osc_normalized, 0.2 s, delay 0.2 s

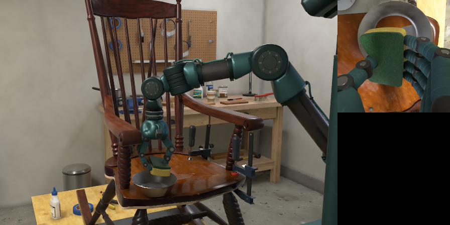R 360 518 1026, 0 0 -100, 24 97 0, 41, tips 0 -36 145, 35 21 147, 12 22 147, -12 23 147, -35 23 147. Camera -694 955 1392, 89 -41 -17, -42 -91 0

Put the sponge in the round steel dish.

[-0.016, 0.012, -0.081, -0.005, -0.014, 0.013, 0.60, 0.000, 0.000, 0.000, 0.000, 0.000, 0.000, 0.000, 0.000, 0.000, 0.000, 0.000, 0.000, 0.000, 0.000, 0.000]
